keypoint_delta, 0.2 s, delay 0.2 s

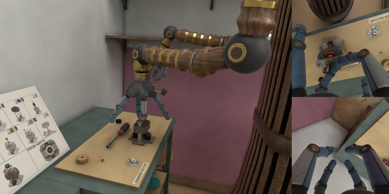R 44 224 1283, -33 91 26, -50 7 -86, 44, tips 0 -32 179, 32 0 179, 0 31 179, -31 0 179. L -12 345 857, 0 100 0, 22 0 -98, 4, tips 0 11 162, 127 0 172, 1 -12 162, -121 0 174. Base. Camera 471, 1 27 96, 100 -4 0

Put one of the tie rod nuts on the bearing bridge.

R500500500502500504498500496t500500500i500500500m500500500r500500500 L500502500502499505498499494t500501499i500500500m500500500r500500500 B500500500
